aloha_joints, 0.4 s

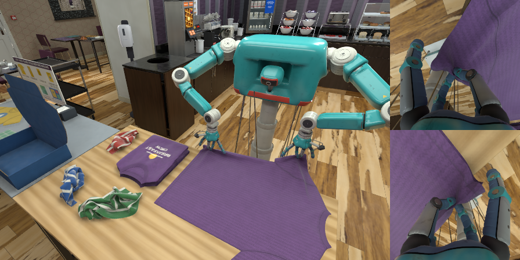R joints 51 48 -91 106 -125 63 78, 336 -221 836, 1 0 -100, -100 0 -1, 0, tips 0 -7 123, 75 0 122, 0 7 123, -83 0 119. L joints 49 54 -96 131 -137 72 121, 225 221 881, 0 -1 -100, 90 43 -1, 0, tips 0 5 124, 75 0 122, 0 -8 123, -76 0 122. Torso joints 599. Base. Camera 1189 197 1590, -71 -44 -55, -51 86 -2
[0.852, 0.946, -1.670, 2.287, -2.383, 1.258, 2.119, 0.00, 0.000, 0.005, 0.124, 0.075, 0.000, 0.122, 0.000, -0.008, 0.123, -0.076, 0.000, 0.122, 0.897, 0.834, -1.583, 1.845, -2.176, 1.104, 1.361, 0.00, 0.000, -0.007, 0.123, 0.075, 0.000, 0.122, 0.000, 0.007, 0.123, -0.083, 0.000, 0.119, 0.599, 0.000, 0.000, 0.000]

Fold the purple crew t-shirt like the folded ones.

[0.858, 0.966, -1.671, 2.354, -2.398, 1.293, 2.129, 0.00, 0.000, -0.021, 0.104, 0.075, 0.000, 0.122, 0.000, 0.026, 0.094, -0.075, 0.000, 0.122, 0.876, 0.849, -1.589, 1.904, -2.220, 1.120, 1.408, 0.00, 0.000, 0.016, 0.106, 0.076, 0.000, 0.122, 0.000, -0.025, 0.095, -0.085, 0.000, 0.117, 0.599, 0.000, 0.000, 0.000]
